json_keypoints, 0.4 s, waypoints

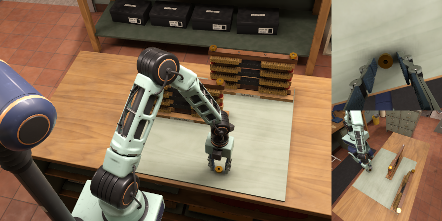R 359 -239 857, 0 0 -100, -5 -100 0, 45. Base. Camera -403 -382 2131, 60 26 -76, 27 -96 -11
{"arm": {"points": [359.1, -239.3, 977.1, 360.3, -207.1, 857.1, 357.2, -271.5, 857.1]}, "base": [0.0, 0.0, 0.000]}

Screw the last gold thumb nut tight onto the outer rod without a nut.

{"arm": {"points": [359.2, -238.9, 975.2, 359.8, -226.7, 855.2, 358.6, -251.2, 855.2]}, "base": [-0.1, 0.1, 0.000]}
